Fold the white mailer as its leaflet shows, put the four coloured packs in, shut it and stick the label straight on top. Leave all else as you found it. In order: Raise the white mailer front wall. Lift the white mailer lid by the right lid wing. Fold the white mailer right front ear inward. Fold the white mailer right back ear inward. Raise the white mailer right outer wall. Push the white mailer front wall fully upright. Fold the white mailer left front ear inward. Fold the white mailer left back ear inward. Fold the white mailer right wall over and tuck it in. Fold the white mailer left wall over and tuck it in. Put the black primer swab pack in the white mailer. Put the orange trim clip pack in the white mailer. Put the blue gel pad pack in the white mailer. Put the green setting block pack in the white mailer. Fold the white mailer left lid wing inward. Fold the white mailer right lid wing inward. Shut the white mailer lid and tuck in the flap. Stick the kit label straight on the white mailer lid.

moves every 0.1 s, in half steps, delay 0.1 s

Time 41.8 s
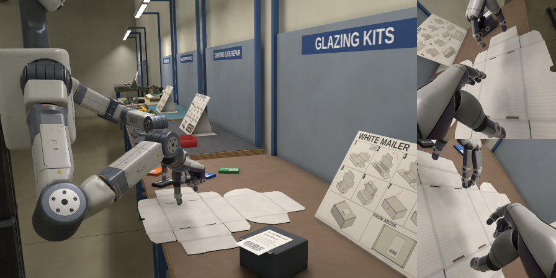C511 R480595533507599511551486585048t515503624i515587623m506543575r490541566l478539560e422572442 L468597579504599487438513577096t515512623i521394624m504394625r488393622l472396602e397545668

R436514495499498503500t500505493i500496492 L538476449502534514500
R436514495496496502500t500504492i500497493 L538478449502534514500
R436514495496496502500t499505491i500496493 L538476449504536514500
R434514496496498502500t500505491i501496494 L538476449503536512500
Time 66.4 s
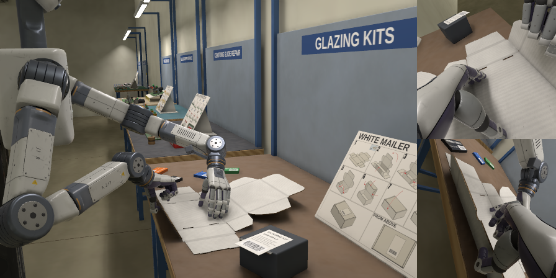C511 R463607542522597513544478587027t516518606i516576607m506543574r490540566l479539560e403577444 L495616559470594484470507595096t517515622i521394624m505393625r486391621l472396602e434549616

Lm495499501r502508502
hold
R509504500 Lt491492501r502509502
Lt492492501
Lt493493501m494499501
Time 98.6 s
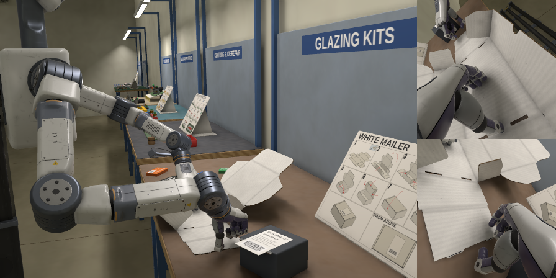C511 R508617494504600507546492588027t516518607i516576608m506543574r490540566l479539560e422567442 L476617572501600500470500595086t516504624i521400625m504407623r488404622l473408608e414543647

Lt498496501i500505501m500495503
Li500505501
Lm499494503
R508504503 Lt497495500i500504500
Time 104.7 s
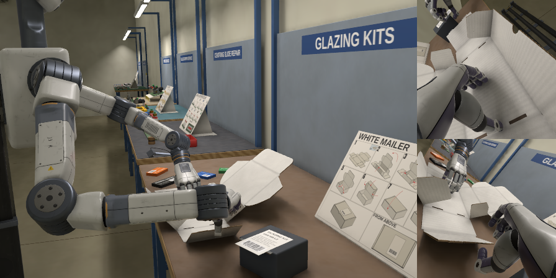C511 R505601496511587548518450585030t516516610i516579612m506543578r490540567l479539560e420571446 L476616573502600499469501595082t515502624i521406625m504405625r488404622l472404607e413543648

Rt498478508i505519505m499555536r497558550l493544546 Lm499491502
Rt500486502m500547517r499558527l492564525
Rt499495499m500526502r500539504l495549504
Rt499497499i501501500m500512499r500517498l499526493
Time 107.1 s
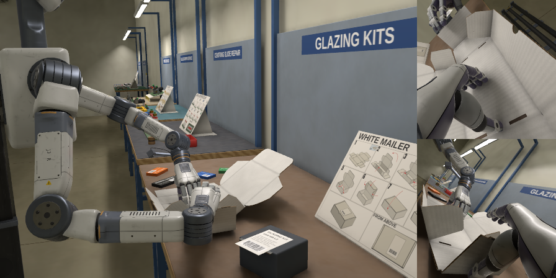C511 R493600515509565576506424565096t514486622i521605624m504607625r487607621l472603603e412582460 L476616573502600499469501595082t515502624i521406625m504405625r488404622l472404607e413543648

R500470520t503504501
R500470524t503504501
R500470529t503504501
R498472532t503503501 Lt501484502m499492503
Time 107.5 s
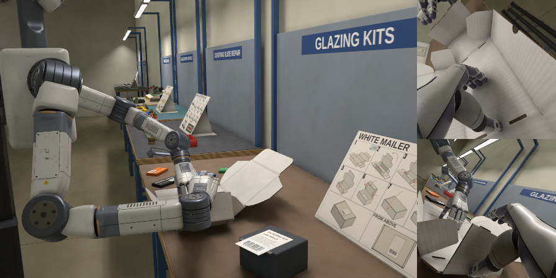C511 R492593519509565575506424565096t514489623i521605624m504607625r487607621l472603603e411582458 L476616573502600499469501595082t515502624i521406625m504405625r488404622l472404607e413543648

R497474535
R504496514t503502500
R516524477 Lm499491502
R525550446504500503500 Lt500492501i500501500m499495501
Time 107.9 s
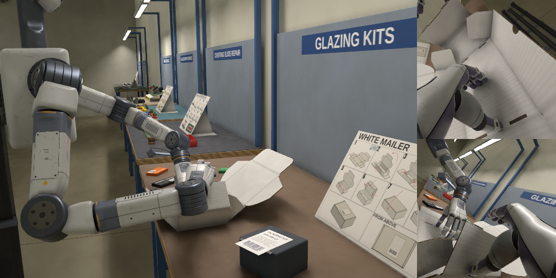C511 R490588524509565576506424565096t516490623i521605624m504607625r487607621l472603603e410582459 L476616573502600499469502595081t515502625i521406625m504405626r488404622l472404607e413543648

R530564433505500502500t502502501 Li500503501m500500499
R528570442507500501500 Lt500488501i500506501m500503500
R520570464t499499501 Lt501483501i500507501m500503500
R513552485t498496500 Lt500485501i500505500
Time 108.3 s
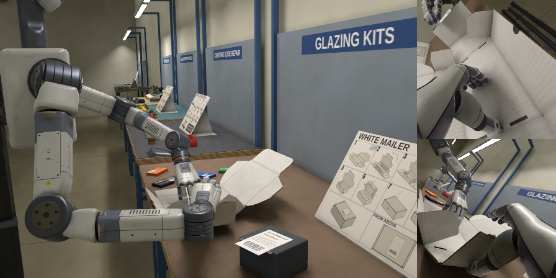C511 R494599512508562578506422562096t518492623i521605624m504607625r487607621l472603603e413582459 L476616572502600499469501595082t515504624i521407626m504407625r488404622l472404607e413543648

Rt498496499 Lt500487501i500504500m500501500
R506510499 Lt500489501i500502500
Lt500490501i500501501m500499501
Lt500491501i500500501
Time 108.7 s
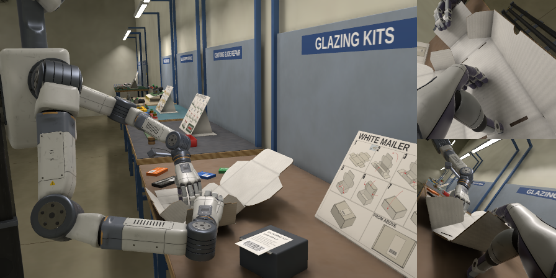C511 R494605510508562578506421561096t515488623i521605624m504607625r487607621l472603603e414583460 L476616572501600499469501595082t515505624i521408625m504408624r488404622l472404607e413543647

Lt500492501
Lt500494501i500499500m500499501
R507502501
Lt500495501m500498501
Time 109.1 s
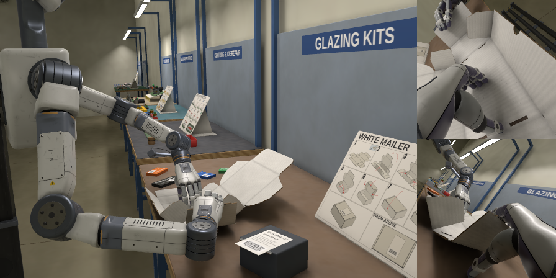C511 R494605510508562578506421562096t515488623i521605624m504607625r487607621l472603603e414582460 L476616572501600499469502595082t515504624i521408626m504407625r488404622l472404607e413544647

hold
hold
R500500520 Li500498500
R495494536 Lt500495501
R492492544
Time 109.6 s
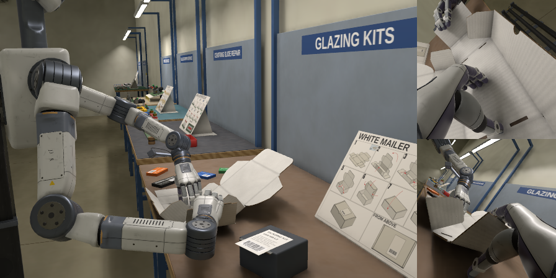C511 R494605511508562578506421562096t515488623i521605624m504607625r487607621l472603603e414583461 L476616572501600499469502595082t515505624i521408625m504408624r488404622l472404607e413544647

R491492542503502501500e481504507
R493488537e481504507
R495482531504500500500
R498474523508500498500
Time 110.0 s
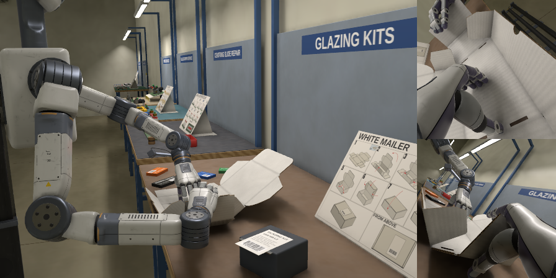C511 R491602520509561579507421561096t514487622i521605624m504607625r487607621l472603603e410584463 L476616572501600499469502595082t515505624i521408625m504408624r488404622l472404607e413544647

R498470519512500501500
R497470521513500500500t502503501
R495472527515500499500t502503501
R493478532515500499500t502503501
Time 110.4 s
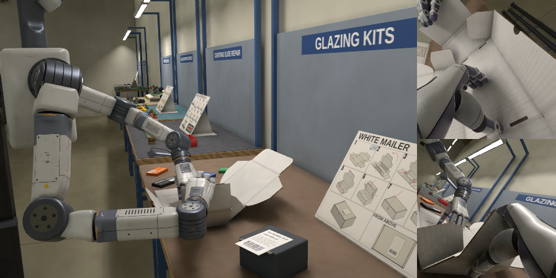C511 R489595524509556582506417555096t514486622i521605624m504607625r487607621l472603603e408585465 L476616572501600499469502595082t515505624i521408625m504408624r488404622l472404607e413544647

R496490529513500500500t501503501
R506506504503500501500t501502501
R518524474490500502500t501501500
R528542451481500502500t501498499
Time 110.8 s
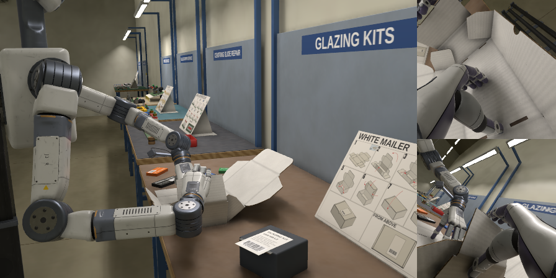C511 R487591529510549586505413549096t515487622i521605624m504607625r487607621l472603603e406587468 L476616572501600499469502595082t515505624i521408625m504408624r488404622l472404607e413544647

R531552443479500503500t501497498
R531544443484500503500
R528530447490500502500t500501501
R518516467t499503502
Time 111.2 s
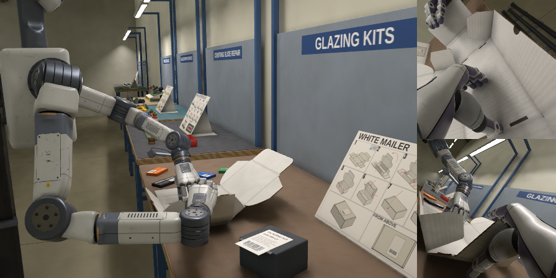C511 R492600517509560579506420560096t516485620i521605624m504607625r487607621l472603603e411584462 L476616572501600499469502595082t515505624i521408625m504408624r488404622l472404607e413544647

hold
R507504501
hold
hold
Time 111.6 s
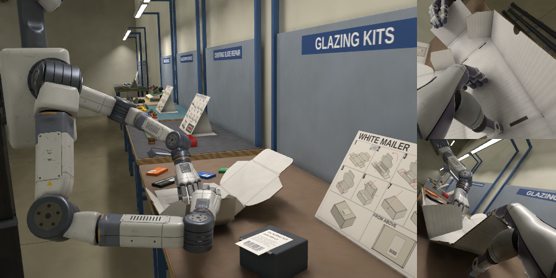C511 R493602513509561578506421561096t515487622i521605624m504607625r487607621l472603603e412583461 L476616572501600499469502595082t515505624i521408625m504408624r488404622l472404607e413544647

R507498501e498490492 L494548507
R507490501e498482492 Le493514486
R506480499e498474496 Le491510482
R507474501e498470501 Le492506479
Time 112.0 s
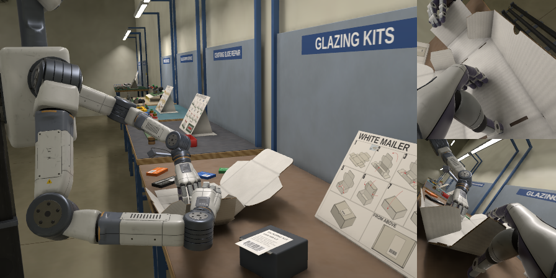C511 R493600513509561578506421561096t515487622i521605624m504607625r487607621l472603603e412581460 L476616572501600499469502595082t515505624i521408625m504408624r488404622l472404607e413543647

R507472501e498466501 Le492504477
R507476501e498468501 Le492506477
R507482501e498476501 Le492508479
R507490501e498486501 L494546507
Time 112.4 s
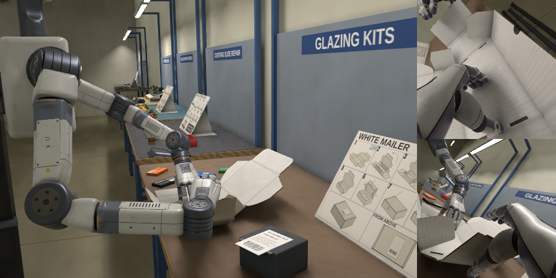C511 R493593512509562578506421561096t515487622i521605624m504607625r487607621l472603603e412574460 L476616572501600499469502595082t515505624i521408625m504408624r488404622l472404607e412540644

hold
hold
hold
hold
R512474488t500502501i500498500m500498500r500498500l499500500
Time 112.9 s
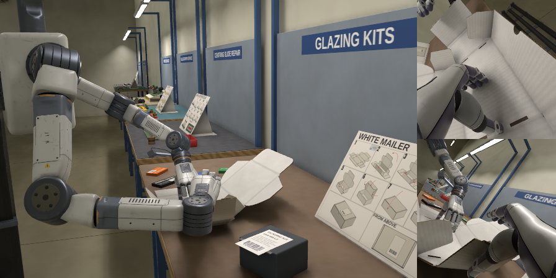C511 R493592513509561578506421561096t515487622i521605624m504607625r487607621l472603603e412572460 L476616572501600499469502595082t515505624i521408626m504408624r488404622l472404607e412539644

R517444474498502501500t500504502i500496501m500495500r500496500l500498501
R518428472492502502500t500509503m500497501l500499501
R513428481485504505500t500504501i500499500m500495501r500496500l500499501
R506448504477506507500t500508502m500498501
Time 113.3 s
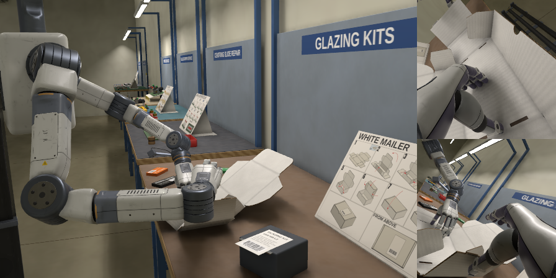C511 R494582508509564577507423563094t515492624i521598627m504603625r488603621l472600605e413570456 L476616572501600499469502595082t515505624i521408626m504408624r488404622l472404607e412539644

R499476525470508507500t500516502i500497500m500495500r500496500l500497501
R494496538466508507500t500501499i500503498
R493502541466510507500t500497498i500505498m500497499r500496500l500498501e496468464
R493504541466510507500t500494498m500497500r500497500
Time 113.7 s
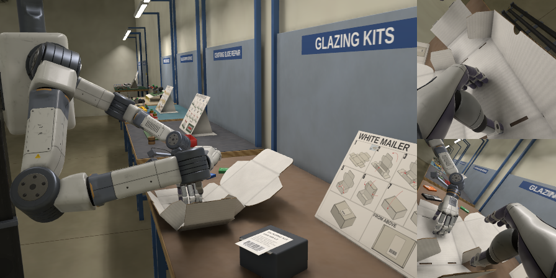C511 R493574511509579561514438577076t515505627i521592628m504598626r488599621l473596607e411564448 L476616572501600499469502595082t515505624i521408626m504408625r488404622l472404607e412539644

R493506541466508507500t500500499i500500498m500495500r500496500l499500500
R488508541466508507500t500508501i500505499m500498500r500498500l499500500
R485510543468510506500t500519501i500497501m500495500r500498500
R475516545469512508500t500502500i501501499m500497500r500497500l500499500
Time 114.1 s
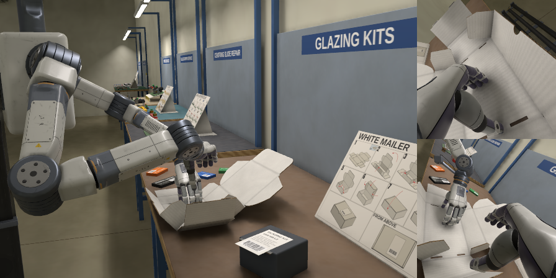C511 R490575519508592538522461589079t515501625i520595627m504594625r488595621l472594607e414557440 L476616572501600499469502595082t515505624i521408626m504408624r488404622l472404607e412539643

R466524545469512508500t500499499i500493499m500495500r500494500l500497501
R450538544470512507500i500495498
R437550539475512507500t500500499i500493499m500496500r500495500l500499500
R425560533479512508500t500509500i500500501m500497500
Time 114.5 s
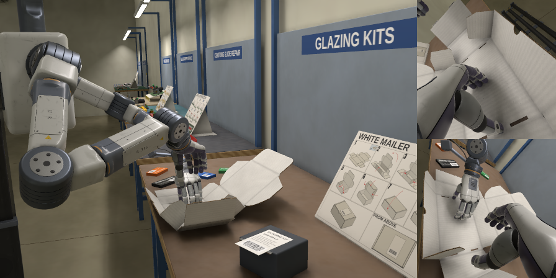C511 R481580527506599515532484593069t515506625i521591626m504589625r488590621l473589609e420553438 L476616572501600499469502595082t515505624i521408626m504408624r488404622l472404607e412539644

R423562530484510508500t500504500i500497500m500496500r500496500l499499500e452536525
R432556525487510506500t500506500i500496500m500498500l499500499
R441548521489508505500t501517498i500488499m500495499l499501499
R467530514t500498500i500498500m500499500
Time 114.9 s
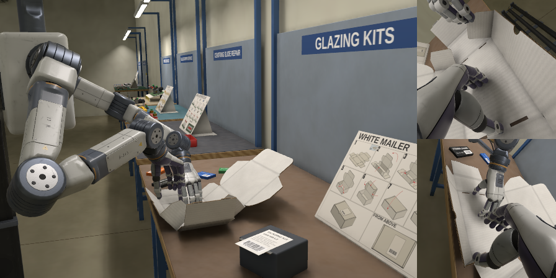C511 R463592533501600502540497592060t515511624i521586626m504585625r488585621l473584611e411559443 L476616572501600499469502595082t515505624i521408626m504408625r488404622l472404607e412539644

Rl499504499
Ri500504500
R509504500
hold
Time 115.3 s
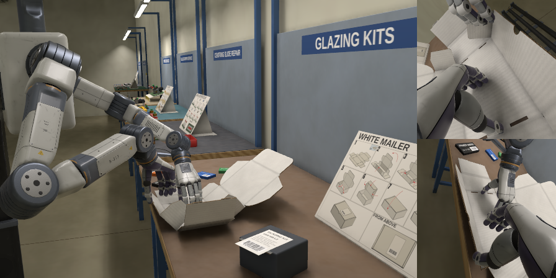C511 R458595535501600500541500591058t515511625i521584626m504584625r488585621l473584611e407561445 L476616572501600499469502595082t515505624i521408626m504408624r488404622l472404607e412539644

hold
R509528500l499503499
R511552499
R514558502l500502499
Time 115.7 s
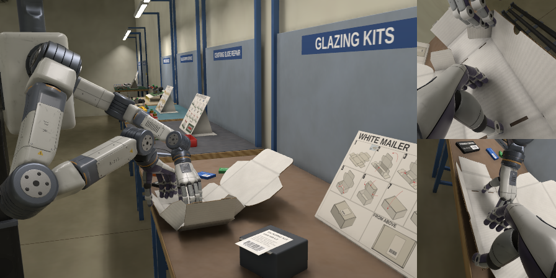C511 R458599535500600500541500591060t515509624i521584626m504584625r488585621l473585610e407561445 L476616572501600499469502595082t515505624i521408626m504408624r488404622l472404607e412539644

R521550503l500503499
R535528508l500502499
R546508514l499503499
R552504517
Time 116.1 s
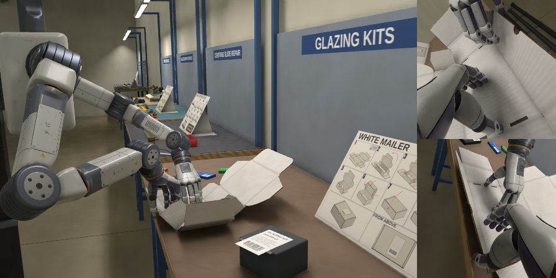C511 R463606536500600500541500591060t515509624i521584626m504584625r488585621l473584611e407563446 L476616572501600499469502595082t515505624i521408626m504408625r488404622l472404607e412539644

R552510515
R544524513t499501500e522516523
R531536510
R520542506
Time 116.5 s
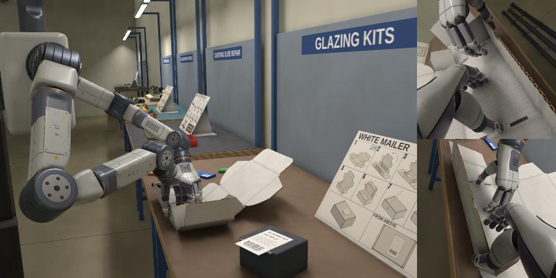C511 R471609539500600500541500591061t516509624i521584626m504584625r488585621l473584611e414566451 L476616572501600499469502595082t515505624i521408626m504408624r488404622l472404607e412539644

R512540501
R509536500t499502500
R507530501
R507526501
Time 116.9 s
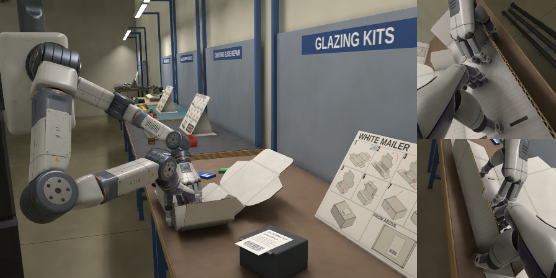C511 R472616539501600500541499591059t515509624i521583626m504584625r488585621l473584611e414567453 L476616572501600499469502595082t515505624i521408625m504408624r488404622l472404607e412539644

R505532497t499501500 L496542506
R505532497i500502500 L498514505
Rm499503501 L503478505
Ri500504501 L507434514t501498500
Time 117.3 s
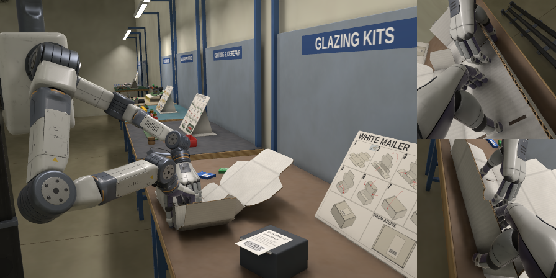C511 R473616540502600503541496591057t515509624i521581625m504581625r488585621l473584611e413567452 L475616573500600500469500595081t514501624i521406625m503405625r488404622l472404607e412539644

Ri500505501m499505501 L510402526498496501500t501501500e500438547
Ri500506501m499506501 L500412538495484503500
Ri500506501 L490438540492472506500
Ri499507501m499505502 L488466539488466508500
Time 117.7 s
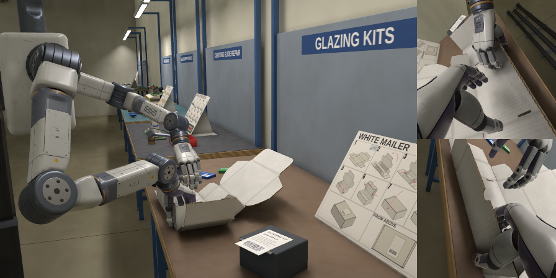C511 R473616540502600503541496591058t515509624i521581625m504583625r488585621l473584611e413567452 L475598578500600498462502592081t515502624i521406625m504405625r488404622l472404607e411529653

L487486533487466506500
Ri499508501 L487498528487464506500
Ri499509500m500505501 L486502527487464506500
L486502527486464509500
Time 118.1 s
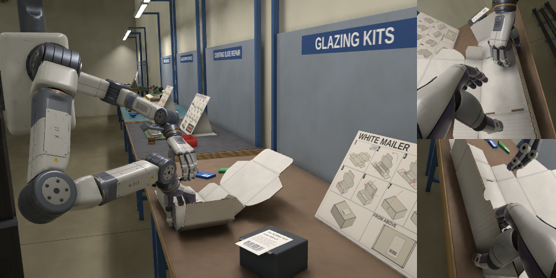C511 R473616540502600504541496591058t515509624i521581626m503584625r488585621l473584611e413567452 L471594584497599488439508579081t515502625i521406625m504405625r488404622l472404607e403526662

Ri499510500 L486504527488464508500
L489504527487466506500
Ri499510500m501505501 L488504526487464506500
Ri499511500 L486502527487464506500
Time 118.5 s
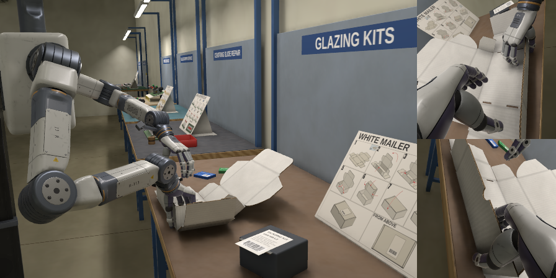C511 R473616540502600503541496591058t515510624i521582625m503584625r488585621l473584611e413567452 L467594590497598478420511559081t515502625i521406625m504405625r488404622l472404607e394527669

L486502527487464506500
Ri499512500 L488504526488464508500
L488504526488464508500
L488504526487464506500
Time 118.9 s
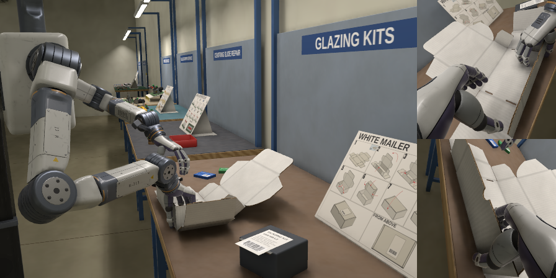C511 R473616540502600503541496591059t515510624i521582625m504585625r488585621l473584611e413567452 L463594594500595470407511535081t515502625i521406625m504405625r488404622l472404607e383532672

Ri499513500m500503502 L486504527487464506500
L486504527487466506500
Rt499500500 L486504527487466506500e452522501
Ri499512499 L485504525488464508500e453520500
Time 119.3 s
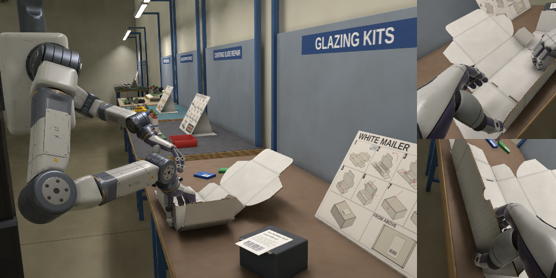C511 R473616540502600503541496591061t515510624i521586626m504585625r488585621l473584611e413567452 L459593599506592462401510509081t515502625i521406625m504405625r488404622l472404607e371539673

Rt499502500m500502501r500497500l499503499 L485504525488464508500
Rt500510500i500492501m499499501l499500499 L485502525489464505500
Rt501521498i501484501m499497501l499500499 L485502525489464505500
Rt502531495i500480500m499494500l499501498 L482502526487464506500
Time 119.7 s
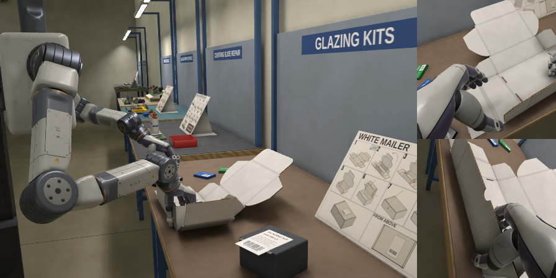C511 R473616540502600502541497591065t515509624i520594625m505583624r488582621l473582611e413568453 L455593605513589456402505481081t515502625i521406625m504405625r488404622l472404607e361543673

L482502524489468505500
Rt501523496i500483500r500499500l500501498 L492504515494478505500
Rt499515498i500487500m500497501r500498500l500500499 L503504505
Rt499510499i501489500m500500501
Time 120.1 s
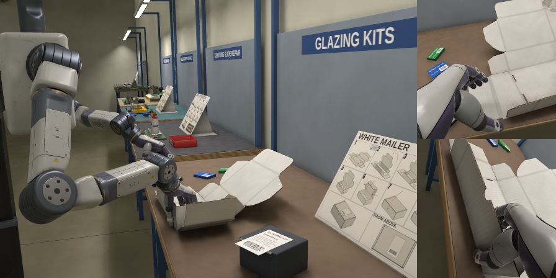C511 R473616540502600503541497591055t517515624i520591625m504580624r488582621l472583609e413568453 L451593608519587454408500462081t515502625i521406625m504405625r488404622l472404607e353546671

Rt499506500i501491500m500501501
R500530496493500503500t498504500i500493500m500502501
Rt498503500i500495500m500503501 L504502500
Rt498502500 L506502499
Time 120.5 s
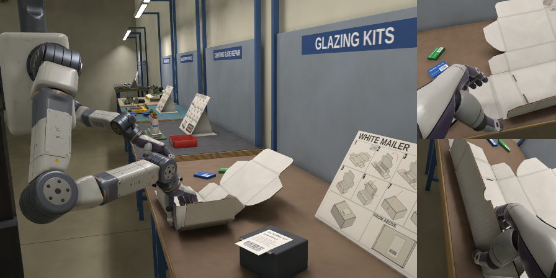C511 R473616540502600502542497591056t517514624i521590625m504579624r488580621l473582609e413568453 L452593609519587454407500462081t515502625i521406625m504405625r488404622l472404607e353546671

Rt498500500i500496501 L509504500
hold
Rt498499501i500497501m500504502
hold
hold
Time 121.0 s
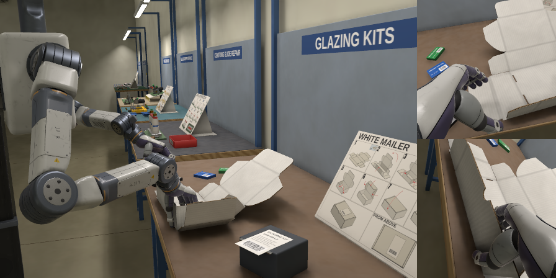C511 R473616540502600502542497591056t517514624i521590625m504579624r488580621l473582609e413568453 L452593609519587454407500462081t515502625i521406625m504405625r488404622l472404607e353546671

Rt498499500 Li500499500
Lt500502500i499497500m500511498r500505500
Lt500505500i497493500m501532487r500525495l501514504
Lt500508499i495491499m502547464r501548475l505543497
Lt500508498i495493498m502537458r502548452l507556472
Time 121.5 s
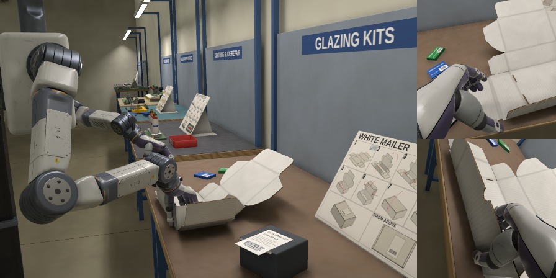C511 R473616540502600503542497591057t517513624i521590625m504579624r488580621l473582609e413568453 L452593608519587454407500462077t515505625i519399626m504428618r488421619l473413610e353546671

Lm502518468r502529456l505539452
Lt500503499r501508471l502514460
Lm500502493
Lm500500495r500500495l500498495
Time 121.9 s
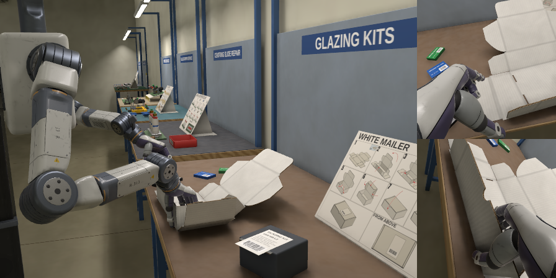C511 R473616540502600503542497591057t517513624i521590625m504579624r488580621l473582609e413568453 L452593609519587454407500462070t515512623i515397625m506456579r490461570l479462564e353546671

Lm500500496l500499497
Ll500499497
Lr500499499
Ll500500499
hold
hold
Rt498499500
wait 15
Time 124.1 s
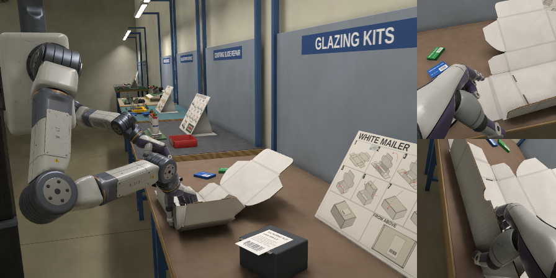C511 R473616540502600503542497591057t517513624i521590625m504579624r488580621l473582609e413568453 L452593609519587454407500462071t515512623i515396624m506457575r490460566l478460560e353546671

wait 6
L506508499t500497501i500501500
L506514499t500494502
L505520497t500490503i500505502m500500499r500500499l501500499
L505522497t500494501i500503500m500500499r501500500l501500500
L507524497t500490502i500506502r500500499l501500499
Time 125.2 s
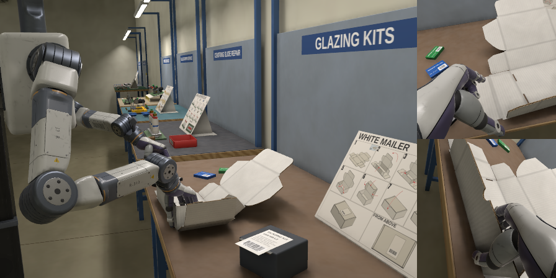C511 R473616540502600503542497591057t517513624i521590625m504579624r488580621l473582609e413568453 L452595608519587454407500462063t515507624i515401626m506457574r490460566l478461560e353547670

L507524497t500499499i500500499m500500501r500500501l500501500
L506528495t500499499i500502499m500500501
L506528495e504508494
L506528495t500498500i500503500
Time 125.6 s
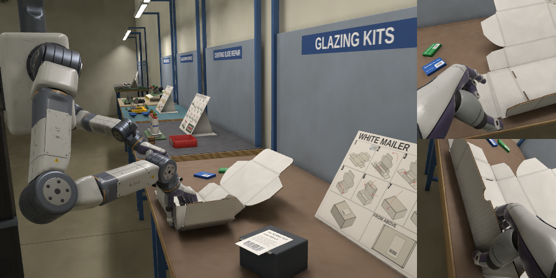C511 R473616540502600503542497591057t517513624i521590625m504579624r488580621l473582609e413568453 L452600607519587454407500462055t515501625i515405626m506457574r490460566l479461559e354550669

L509526491t500496501i500505501m500500499r500500499
L518520476t500484501i500516501m500500497r500500497l500499498
L529512462t500496500i500505500m500500499r500500499l500499500
L544508472t501485500i501514500m500500498r500500498l501499499
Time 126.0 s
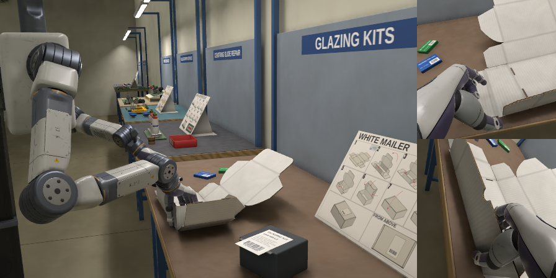C511 R473616540502600503542497591057t517513624i521590625m504579624r488580621l473582609e413568453 L454605604519587454407500462047t515496625i515412626m506456573r490460565l478461559e355553666

L559504490t500507499i500491499m500500502r500500502l501500501
L567502501508500503500
L568500499514500507500t500511499e574498483
L565500487522500509500t501506499e583498474
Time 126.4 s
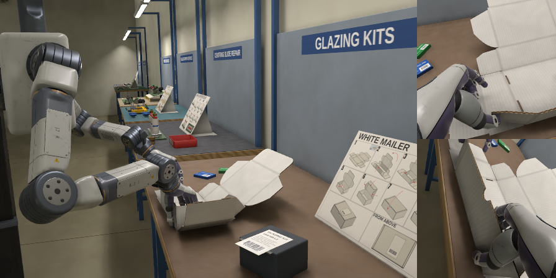C511 R473616540502600503542497591057t517513624i521590625m504579624r488580621l473582609e413568453 L464606601518588455407500462046t514495625i515412626m506457574r490460566l479461559e365556662

L561500475528500513500e589500463
L554500464527500511500e585504455
L548500455519502508500t502499500e573504454
L540502448511506504500t502498500e555504458
